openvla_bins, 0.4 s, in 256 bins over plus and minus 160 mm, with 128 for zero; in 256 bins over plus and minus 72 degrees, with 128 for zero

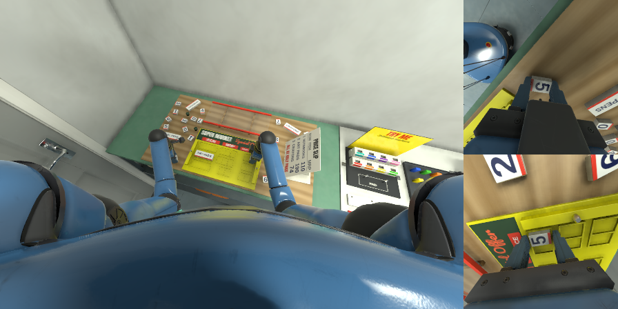R 122 19 896, -17 39 91, -28 86 -42, 47. L -336 20 906, 0 44 90, -30 -85 42, 39. Base. Camera 1667, 0 -44 -90

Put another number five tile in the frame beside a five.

128 125 123 128 128 128 127 128 124 120 128 128 128 81 128 128 128
